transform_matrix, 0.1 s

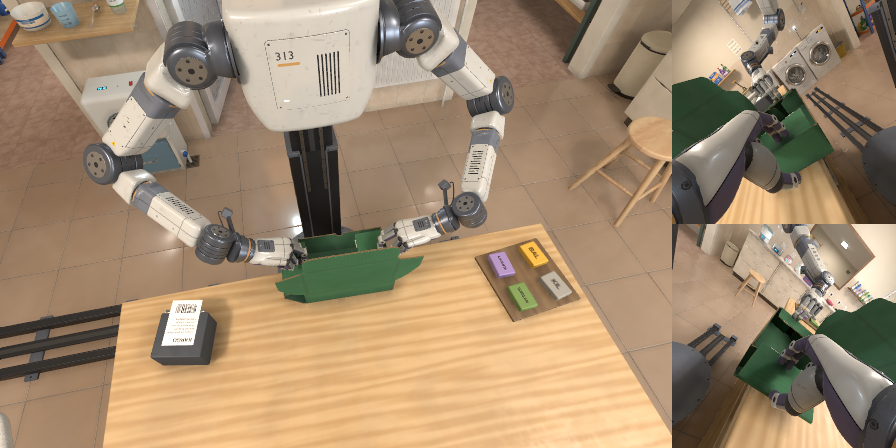R 298 -124 883, 1 25 -97, -1 97 25, 42, tips 15 18 124, 24 75 125, 6 75 125, -10 40 66, -22 39 60. L 307 161 877, -1 -38 -93, 5 93 -38, 57, tips 15 -10 125, 24 -84 125, 6 -81 124, -10 -41 66, -21 -39 60. Base. Camera 804 -64 1762, -56 8 -82, 19 98 -4
right matrix: -1.000 -0.009 0.009 0.298 -0.006 0.967 0.253 -0.124 -0.011 0.253 -0.967 0.883; gripper: 0.042; thumb: 0.015 0.018 0.124; index: 0.024 0.075 0.125; middle: 0.006 0.075 0.125; ring: -0.010 0.040 0.066; little: -0.022 0.039 0.060
left matrix: -0.999 0.049 -0.013 0.307 0.050 0.925 -0.376 0.161 -0.007 -0.376 -0.927 0.877; gripper: 0.057; thumb: 0.015 -0.010 0.125; index: 0.024 -0.084 0.125; middle: 0.006 -0.081 0.124; ring: -0.010 -0.041 0.066; little: -0.021 -0.039 0.060
base: 0.000 0.000 0.000

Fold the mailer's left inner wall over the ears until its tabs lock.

right matrix: -1.000 0.002 -0.001 0.296 0.002 0.971 0.238 -0.126 0.001 0.238 -0.971 0.873; gripper: 0.054; thumb: 0.015 0.009 0.124; index: 0.023 0.082 0.125; middle: 0.007 0.085 0.126; little: -0.022 0.039 0.059
left matrix: -0.999 0.046 -0.019 0.307 0.050 0.934 -0.353 0.161 0.002 -0.353 -0.936 0.868; gripper: 0.059; middle: 0.005 -0.084 0.127; little: -0.021 -0.039 0.059
